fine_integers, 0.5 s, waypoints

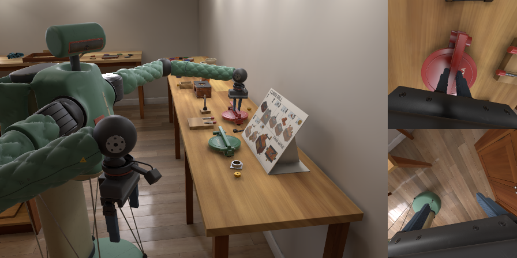R 495 -627 246, 0 0 -100, 0 -100 0, 110. L 690 659 74, -5 -1 -100, -96 -28 5, 18. Base. Camera 760 -1178 717, -17 91 -39, 98 17 -1
49454,-62703,24551,31413,-4,-32,11000,68996,65860,7387,24790,-18648,-513,1777,0,0,0

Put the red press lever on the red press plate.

49456,-62697,24556,31407,-5,-28,11000,68798,65797,6525,25114,-18889,-90,0,-1,0,-2
